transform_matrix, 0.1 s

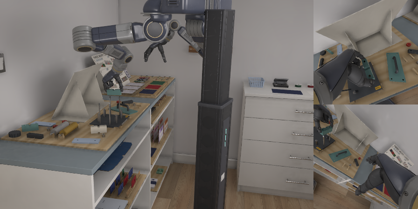R 387 -301 299, 0 0 -100, 94 34 0, 96, tips 15 -12 123, 21 106 124, 4 106 125, -13 107 122, -28 104 102. L 457 20 169, 0 -35 -94, -95 -30 11, 48, tips 15 -4 124, 14 -89 125, 6 -45 63, -10 -43 56, -22 -42 51. Base. Camera -606 1368 569, 49 -83 -27, -86 -51 1
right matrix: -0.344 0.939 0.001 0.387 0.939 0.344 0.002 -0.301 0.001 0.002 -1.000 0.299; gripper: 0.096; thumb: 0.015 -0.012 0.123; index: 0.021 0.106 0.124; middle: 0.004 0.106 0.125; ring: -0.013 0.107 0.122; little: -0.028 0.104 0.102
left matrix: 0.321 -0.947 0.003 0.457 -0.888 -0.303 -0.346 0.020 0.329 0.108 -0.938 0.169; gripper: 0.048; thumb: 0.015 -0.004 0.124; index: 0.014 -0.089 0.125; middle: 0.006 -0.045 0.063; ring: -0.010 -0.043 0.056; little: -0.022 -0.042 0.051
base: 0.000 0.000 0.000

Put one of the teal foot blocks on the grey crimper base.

right matrix: -0.344 0.939 0.001 0.387 0.939 0.344 0.001 -0.301 0.000 0.001 -1.000 0.299
left matrix: 0.303 -0.953 0.005 0.458 -0.895 -0.286 -0.343 0.014 0.328 0.100 -0.939 0.167; gripper: 0.033; thumb: 0.017 -0.031 0.122; index: 0.016 -0.063 0.124; middle: 0.006 -0.044 0.063; little: -0.021 -0.041 0.051
